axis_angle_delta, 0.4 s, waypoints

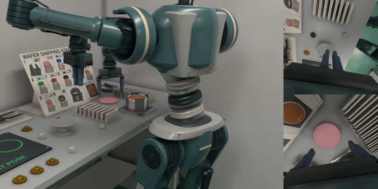R 553 -62 59, -11 0 -99, -18 -98 2, 110. L 351 233 193, -1 0 -100, -94 -35 0, 12. Base. Camera -782 848 533, 74 -61 -29, -63 -77 4

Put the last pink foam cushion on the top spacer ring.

right position: 2.1 0.5 -2.4; rotation: -0.08 -0.66 -0.75 8.8
left position: 0.0 0.0 0.0
base: 0.1 0.0 0.0
